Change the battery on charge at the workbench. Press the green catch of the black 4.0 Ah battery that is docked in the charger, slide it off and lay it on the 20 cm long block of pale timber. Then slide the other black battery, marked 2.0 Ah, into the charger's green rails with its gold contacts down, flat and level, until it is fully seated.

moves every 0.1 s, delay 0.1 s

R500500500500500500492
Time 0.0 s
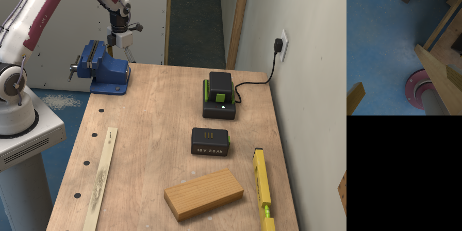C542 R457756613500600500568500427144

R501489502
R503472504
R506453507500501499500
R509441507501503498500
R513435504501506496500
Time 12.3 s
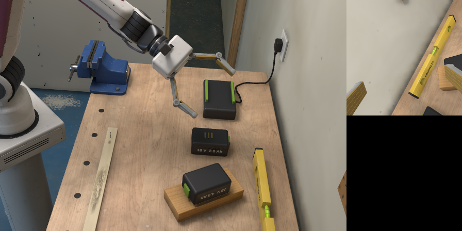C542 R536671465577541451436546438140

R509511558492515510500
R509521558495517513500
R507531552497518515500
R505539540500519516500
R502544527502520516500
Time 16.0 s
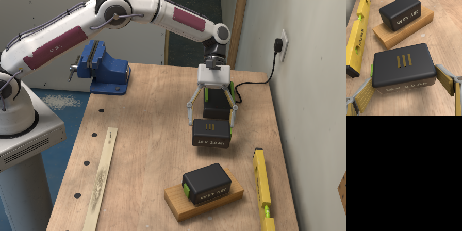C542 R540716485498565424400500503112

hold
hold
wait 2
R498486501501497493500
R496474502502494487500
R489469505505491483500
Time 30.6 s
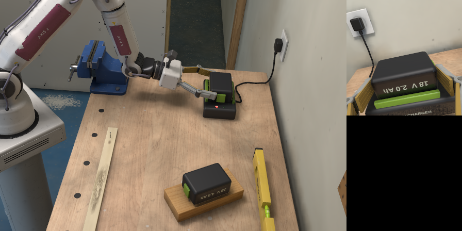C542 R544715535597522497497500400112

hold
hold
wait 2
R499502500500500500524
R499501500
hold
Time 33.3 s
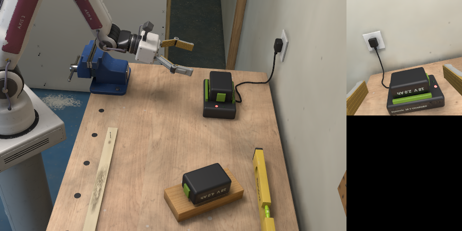C542 R524692536597522497497500400136

done
